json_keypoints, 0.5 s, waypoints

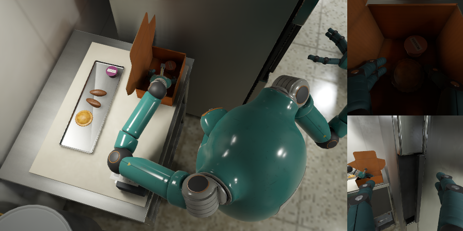R 7 -502 288, 100 0 -7, 0 -100 0, 126, tips 0 -75 146, 12 74 147, -12 74 147. L 489 -125 39, 39 -59 -70, -88 -47 -9, 81, tips 0 50 145, 12 -48 147, -12 -49 147. Base. Camera 28 383 1186, 24 -31 -92, -78 -63 1
{"right": {"points": [-112.3, -501.7, 296.8, 7.6, -429.1, 287.9, 7.2, -575.2, 288.4], "thumb": [0.0, -74.9, 145.6], "index": [11.5, 73.6, 146.7], "middle": [-11.5, 73.6, 146.7]}, "left": {"points": [441.6, -53.7, 122.9, 444.7, -148.8, 34.0, 533.0, -101.3, 43.4], "thumb": [0.0, 49.7, 145.4], "index": [11.5, -47.7, 146.7], "middle": [-11.5, -48.6, 146.8]}, "base": [0.0, 0.0, 0.000]}

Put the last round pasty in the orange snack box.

{"left": {"points": [432.5, -38.4, 176.0, 435.8, -134.7, 87.9, 525.9, -85.3, 97.6], "thumb": [0.0, 51.4, 145.4], "index": [11.5, -50.7, 146.7], "middle": [-11.5, -50.6, 146.8]}, "base": [-0.3, 0.1, 0.000]}
